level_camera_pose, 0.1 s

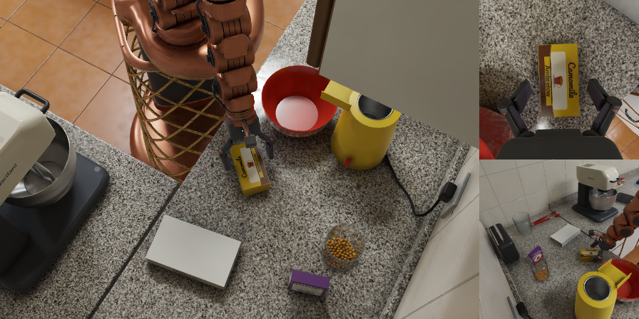R 15 1214 551, 14 86 -49, -96 0 -27, 96. Camera 1250, -1 91 42, 100 1 0
R504804388514586451404500473096

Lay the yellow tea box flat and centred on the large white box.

R504806386514586450404500472079
